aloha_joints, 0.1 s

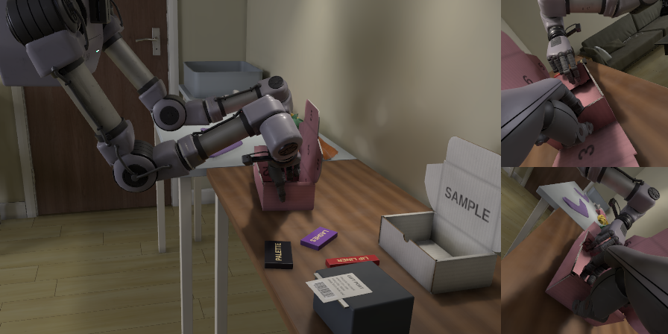R joints 21 -9 97 37 -100 -76, 525 -86 45, 19 13 -97, 4 99 14, 36, tips 15 25 124, 23 76 125, 5 77 125, -11 40 66, -27 38 59. L joints 32 -3 77 48 -106 -69, 531 97 32, -12 -20 -97, -4 98 -19, 0, tips 17 -42 122, 21 -53 126, 5 -54 127, -12 -43 56, -26 -32 62. Torso joints 408. Base. Camera 323 -1243 508, 10 94 -32, 99 -10 3
[0.558, -0.057, 1.337, 0.840, -1.849, -1.206, 0.00, 0.017, -0.042, 0.122, 0.021, -0.053, 0.126, 0.005, -0.054, 0.127, -0.012, -0.043, 0.056, -0.026, -0.032, 0.062, 0.368, -0.149, 1.689, 0.642, -1.750, -1.321, 0.38, 0.015, 0.025, 0.124, 0.023, 0.076, 0.125, 0.005, 0.077, 0.125, -0.011, 0.040, 0.066, -0.027, 0.038, 0.059, 0.408, 0.000, 0.000, 0.000]

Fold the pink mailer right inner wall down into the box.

[0.557, -0.060, 1.312, 0.832, -1.842, -1.210, 0.00, 0.020, -0.067, 0.110, 0.020, -0.040, 0.121, 0.005, -0.039, 0.118, -0.012, -0.043, 0.056, -0.026, -0.032, 0.063, 0.363, -0.144, 1.690, 0.645, -1.746, -1.324, 0.30, 0.016, 0.030, 0.123, 0.023, 0.072, 0.125, 0.005, 0.074, 0.125, -0.011, 0.040, 0.064, -0.027, 0.038, 0.058, 0.408, 0.000, 0.000, 0.000]
